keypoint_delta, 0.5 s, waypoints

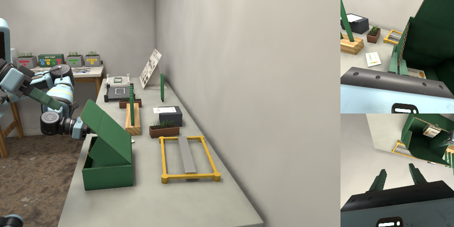R -300 212 612, 73 64 26, -53 28 80, 62. L -250 422 898, 96 24 17, 18 -2 -98, 2. Base. Camera 1307, 0 36 93, 100 0 0

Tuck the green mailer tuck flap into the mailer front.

R545395514489516520455537478 L501500500498503504500502496 B500500500
